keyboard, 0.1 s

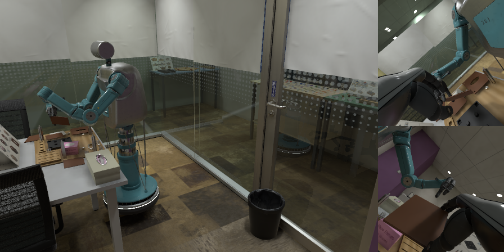R -955 579 1792, 34 62 -71, 21 -78 -59, 93, tips 15 -7 124, 21 102 125, 4 100 125. L -885 488 1709, -9 94 33, 38 34 -86, 34, tips 15 -22 125, 21 -71 126, 4 -72 125. Base. Camera 1517, -1 34 94, 100 2 0

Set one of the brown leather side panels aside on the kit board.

R> a3 r6 s4 k3 l3 x14 L> a9 r3 w10 i1 e3 j1 x4 index 0 1 -1 middle 0 -1 -1
